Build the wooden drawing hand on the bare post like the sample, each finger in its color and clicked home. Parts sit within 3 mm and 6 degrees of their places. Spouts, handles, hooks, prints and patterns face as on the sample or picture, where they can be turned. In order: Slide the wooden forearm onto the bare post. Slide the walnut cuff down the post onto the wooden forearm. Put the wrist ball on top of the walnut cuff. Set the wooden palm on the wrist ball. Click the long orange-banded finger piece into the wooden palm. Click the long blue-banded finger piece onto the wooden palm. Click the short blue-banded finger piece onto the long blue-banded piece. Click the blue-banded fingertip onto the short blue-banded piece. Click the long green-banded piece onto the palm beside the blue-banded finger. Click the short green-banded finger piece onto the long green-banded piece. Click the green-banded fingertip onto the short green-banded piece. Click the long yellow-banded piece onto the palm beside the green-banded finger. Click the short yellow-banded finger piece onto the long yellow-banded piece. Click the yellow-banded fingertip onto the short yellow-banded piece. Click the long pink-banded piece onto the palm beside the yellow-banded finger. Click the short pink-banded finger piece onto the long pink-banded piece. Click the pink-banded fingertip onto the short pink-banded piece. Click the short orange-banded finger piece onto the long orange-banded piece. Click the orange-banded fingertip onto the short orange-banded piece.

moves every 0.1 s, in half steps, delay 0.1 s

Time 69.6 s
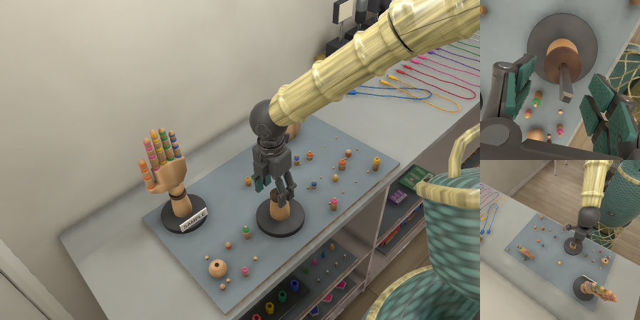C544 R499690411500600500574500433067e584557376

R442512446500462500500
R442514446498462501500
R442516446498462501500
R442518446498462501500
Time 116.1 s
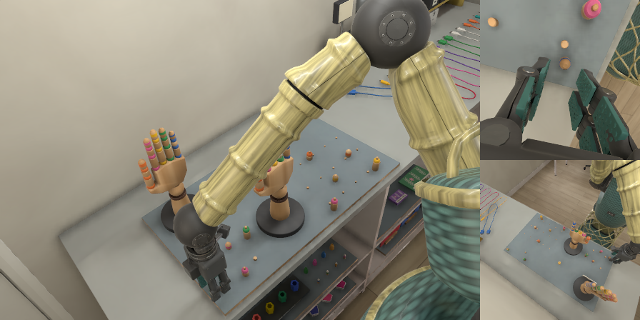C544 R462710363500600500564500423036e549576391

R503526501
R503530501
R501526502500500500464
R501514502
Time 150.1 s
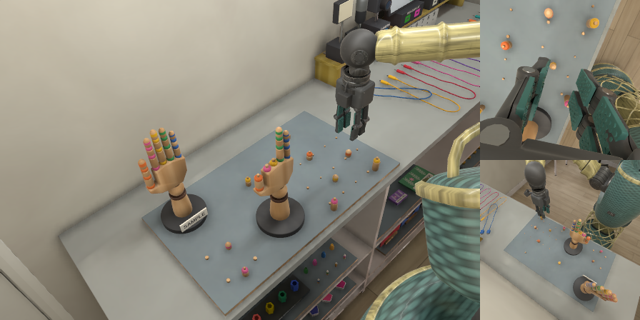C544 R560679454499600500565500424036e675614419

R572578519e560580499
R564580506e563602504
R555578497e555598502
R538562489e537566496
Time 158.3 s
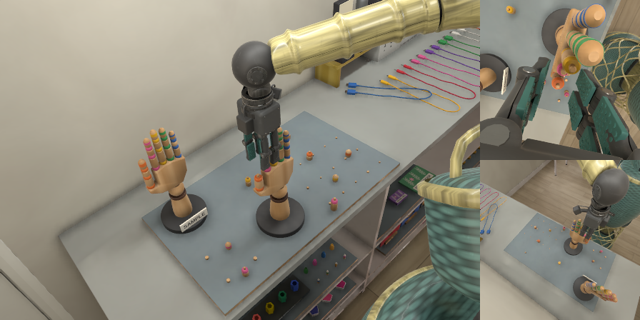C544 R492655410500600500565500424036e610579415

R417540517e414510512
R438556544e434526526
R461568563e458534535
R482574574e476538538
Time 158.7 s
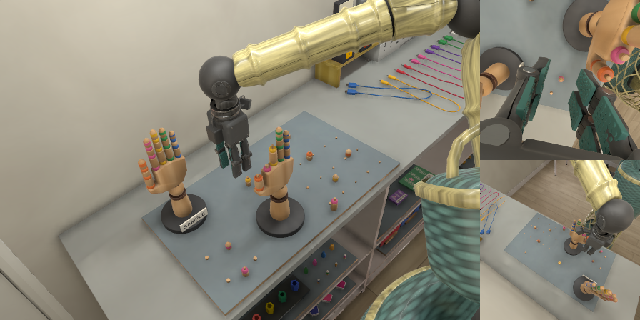C544 R478666418501600499565499424036e595584420

R493576577e488540538
R501576574e493542539
R505578574e497542537
R510580571e498542536
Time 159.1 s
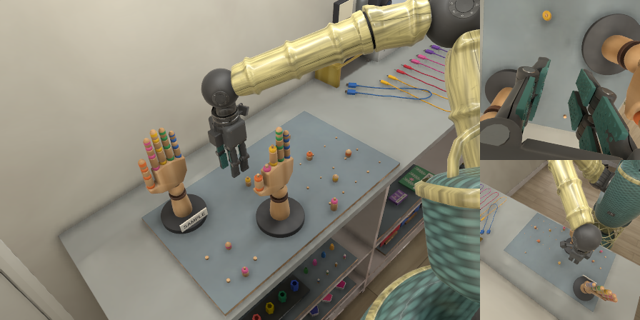C544 R477682434500600499565499424036e592593428

R511582565e497542534
R510584555e495540531
R509580541e493538527
R507564526e495528519
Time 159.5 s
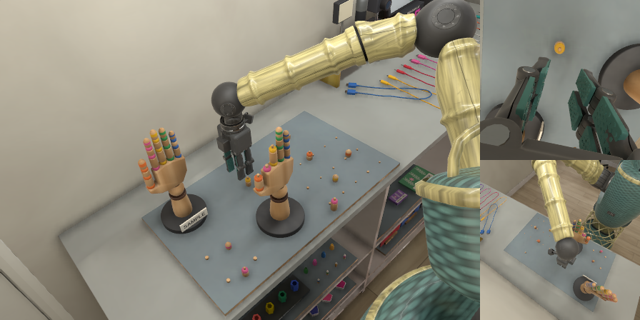C544 R479700446500600499565499424036e591602435

R503542512e495518510
R501518502e498506504
hold
hold
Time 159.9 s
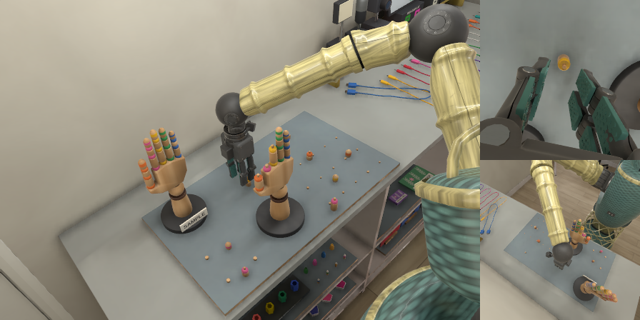C544 R480706448500600500565500424036e590604437

R500500500
hold
hold
R499518498
R499534498
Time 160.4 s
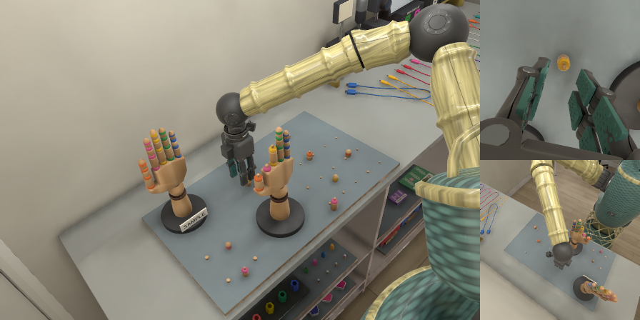C544 R480707448500600500565500424036e590604437

R499540498
R499532498e492514507
R499516498e496510505
R499506498e499504503
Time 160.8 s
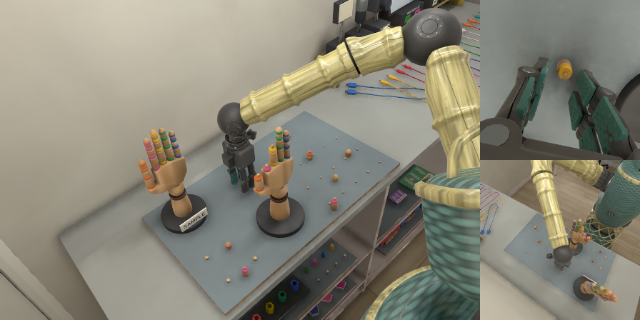C544 R479714448500600500565500424036e588607438

R499500498
R499498498500500500464
hold
R500498500
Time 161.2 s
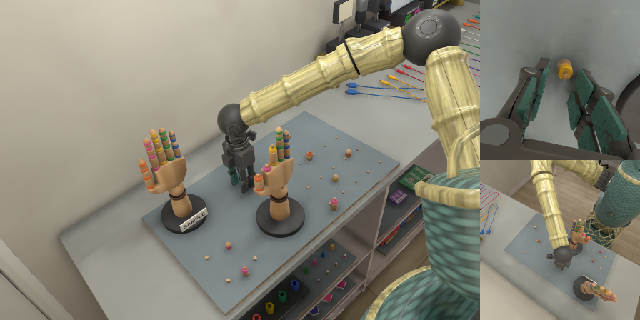C544 R479714447500600500565500424017e588607438

hold
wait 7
R502500499
hold
R500500500
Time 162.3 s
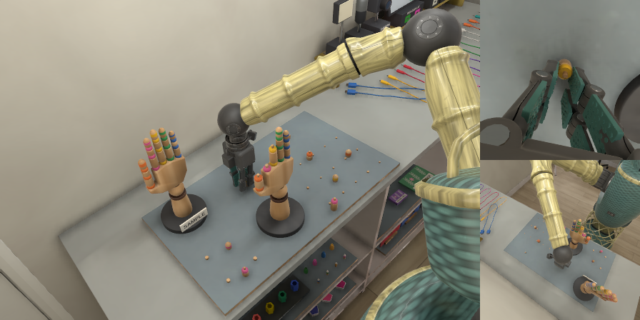C544 R480714447500600500565500424016e588607438

hold
R500498500
R499482498
R499462498
R500436493e517476485
R502414485e521468480
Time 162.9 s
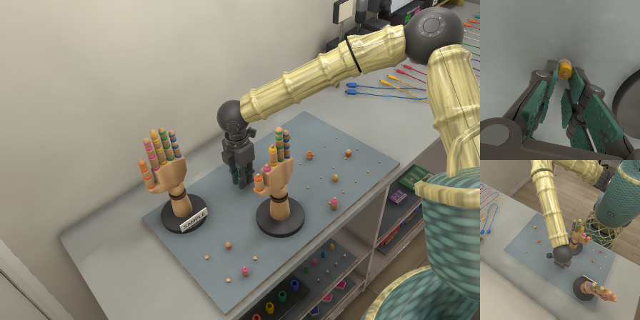C544 R479709447500600500565500424016e590604436

R504402472e524460474
R505398462e524456469
R507400454e522454466
R508402448e523456465
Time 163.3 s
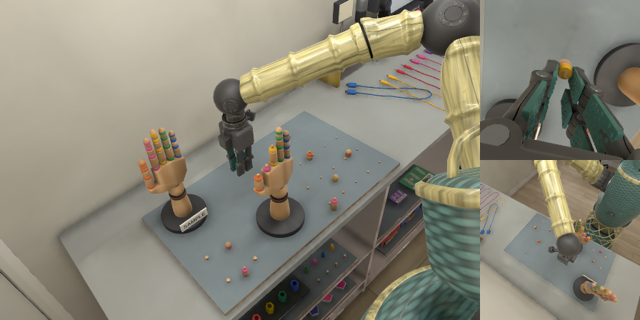C544 R481687441500600500564500424016e595594430

R509404445e523458465
R512406442e523460465
R515408440e525460464
R518410438e527462463
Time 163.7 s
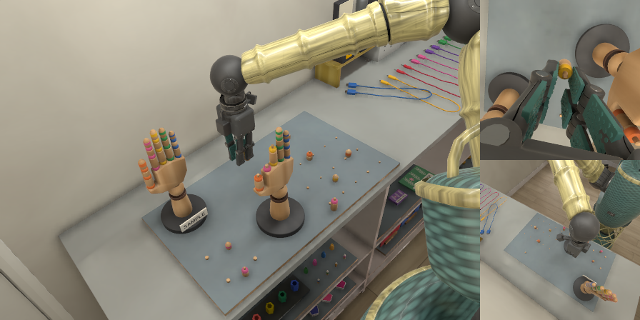C544 R483667428500600500564500424016e601585422

R523410437e531464463
R529414440e536468462
R541422447e545474466
R552434459e553482472
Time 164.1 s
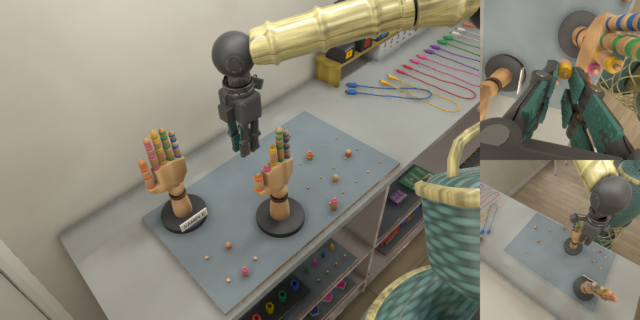C544 R489648415500600500564500424016e610578414

R550460482e550492486
R539484500e538502498
R520498506e520506502
R507502503e505502501
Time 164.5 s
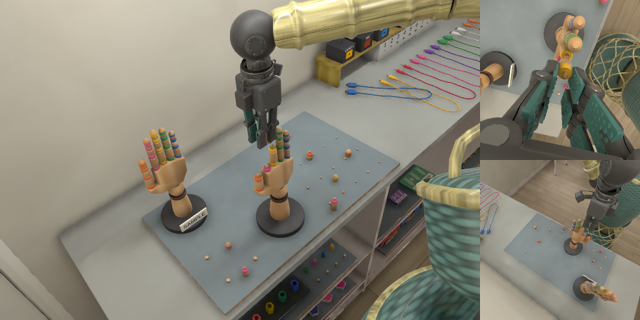C544 R499640412500600500564500424016e618577412

Re498500501
hold
hold
hold
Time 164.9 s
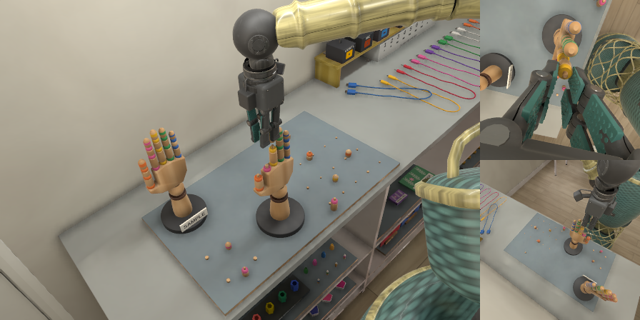C544 R499640412500600500565500424016e618577412

R500504500
R501510502
R501512502
R500512500
